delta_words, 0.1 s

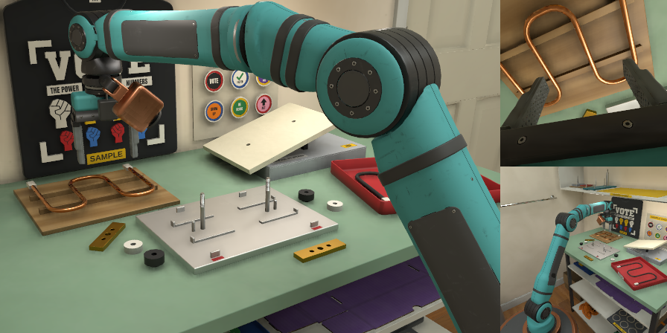R -267 340 1004, 0 100 0, 91 0 42, 89. Camera 432, 1 34 94, 100 -2 0

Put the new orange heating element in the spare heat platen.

R left 32 down 11 near 5 ccw 9
